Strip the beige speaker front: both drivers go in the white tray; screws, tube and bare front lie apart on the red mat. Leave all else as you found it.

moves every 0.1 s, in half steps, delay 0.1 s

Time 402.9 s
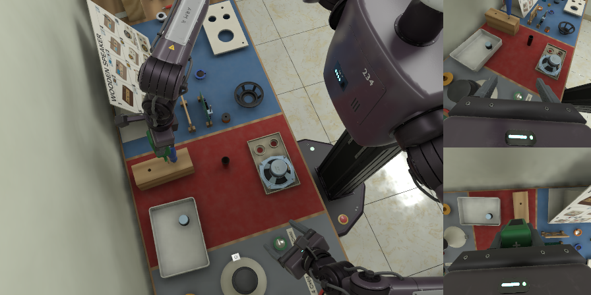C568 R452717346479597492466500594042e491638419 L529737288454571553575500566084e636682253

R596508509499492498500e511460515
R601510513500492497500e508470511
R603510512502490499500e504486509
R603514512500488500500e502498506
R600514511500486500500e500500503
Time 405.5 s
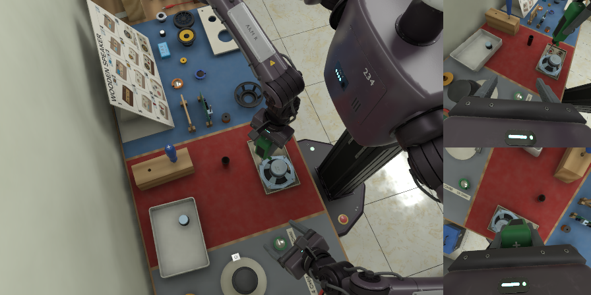C568 R523741351486598484425500566042e490640413 L529737288454571553575500566084e635681253

hold
hold
hold
hold
hold
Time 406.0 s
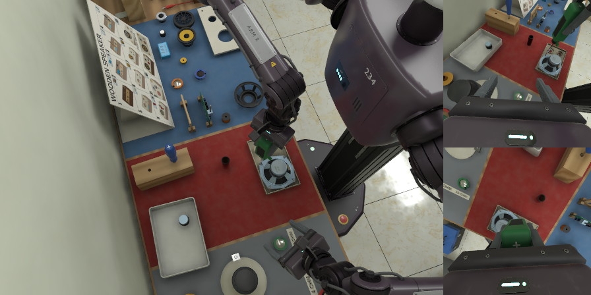C568 R523741351485598484425499566042e491640412 L529737288454571553575500566084e635681253

hold
hold
hold
hold
hold
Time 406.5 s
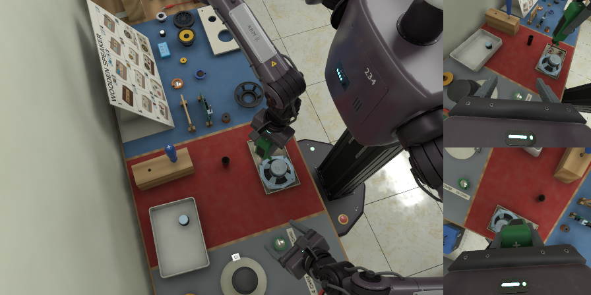C568 R523741351485598484425499566042e491640412 L529737288454571553575500566084e635681253

hold
hold
hold
hold
R501520502
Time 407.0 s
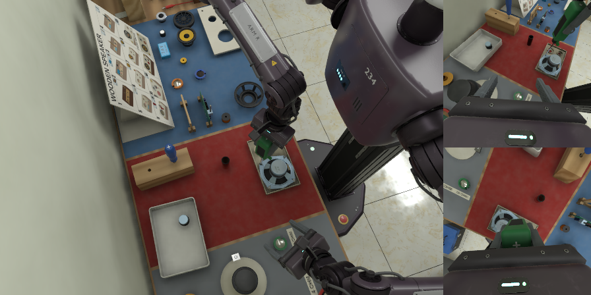C568 R523740351485598484425499566042e491640412 L529737288454571553575500566084e635681253

hold
hold
hold
hold
hold
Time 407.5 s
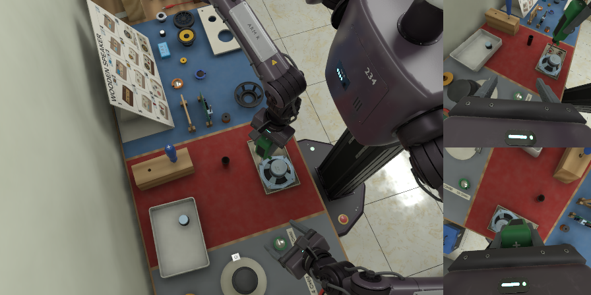C568 R523740351485598484425499566042e491639412 L529737288454571553575500566084e635681253

hold
hold
hold
R501502502
R503480500499500498500
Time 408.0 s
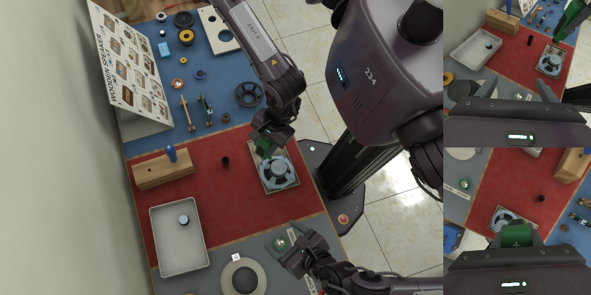C568 R523740351485598484425499566042e491639412 L529737288454571553575500566084e635681253

R507464485500496500500
R515462469500488500500
R525478442498478501500e509484449
R529494424498472501500
R525508430500474500500
